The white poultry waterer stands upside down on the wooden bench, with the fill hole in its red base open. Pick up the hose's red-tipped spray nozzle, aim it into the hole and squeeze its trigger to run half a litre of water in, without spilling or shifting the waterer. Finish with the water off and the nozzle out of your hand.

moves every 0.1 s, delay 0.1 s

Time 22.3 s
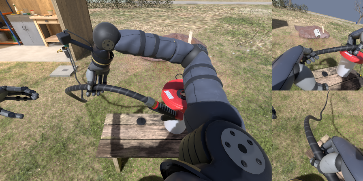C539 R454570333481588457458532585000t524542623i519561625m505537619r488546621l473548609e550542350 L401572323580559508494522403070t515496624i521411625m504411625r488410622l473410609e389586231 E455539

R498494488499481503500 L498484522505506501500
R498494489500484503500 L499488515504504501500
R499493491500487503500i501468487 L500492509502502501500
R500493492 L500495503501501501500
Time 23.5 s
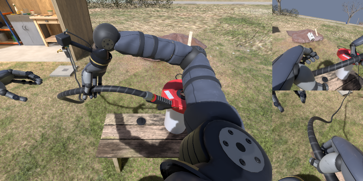C539 R453570330487587453441532574000t527542623i518563625m505537619r488546621l473548609e550543351 L399565334579561504484528405070t515496624i521411625m504411625r488410622l473410609e393570245 E455539

hold
L502498497
hold
hold
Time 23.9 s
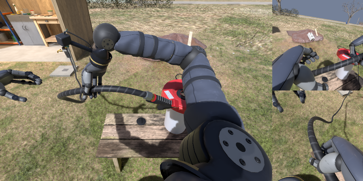C539 R453570330487587453441532574000t527542623i518563625m505537619r488546621l473548609e550543351 L400565334579561504484528405070t515496624i521411625m504411625r488410622l473410609e393571245 E455539

hold
L506500499501501500500t500494500i500506500m500505500r500505500l499504500
L512504502502502500500l499504500
L520509505503504500500t500494500i500505500m500505500r500505500l500502500
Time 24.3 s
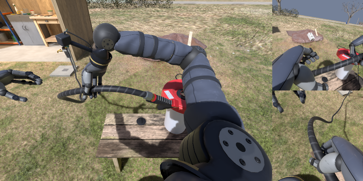C539 R453570330487587453441532574000t527542623i518563625m505537619r488546621l473548609e550543351 L400565334579561504483529406068t515495624i521412625m504412625r488411622l473412609e393571245 E455539

L526512507504505500500t501495500i500502500m500501500r500503500l500500499
L531515509504505500500t501484499i500508500m500504500l499498498
L533516508504505500500t500496500i500503500m500502500r500506500l499499498
L530516506503504500500t501482497i500511499m500508499r500507500l499504498
